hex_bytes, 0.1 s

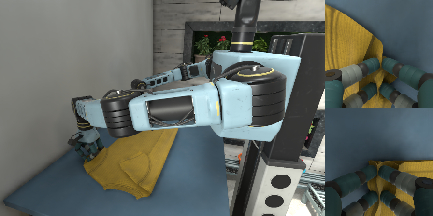R -120 445 896, 0 100 0, 96 0 -27, 0, tips 18 -9 129, 19 7 128, -19 8 129, -19 -8 129. L -282 445 587, 0 100 0, -96 0 27, 0, tips 18 10 128, 19 -6 127, -19 -8 128, -19 8 128. Base. Camera 459, 1 36 93, 100 -2 0

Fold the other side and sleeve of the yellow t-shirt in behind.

800800800800800800FFF800800800800800800800800800800800800800800800800800800FFF8008008008008147F0800800800800800800800800800
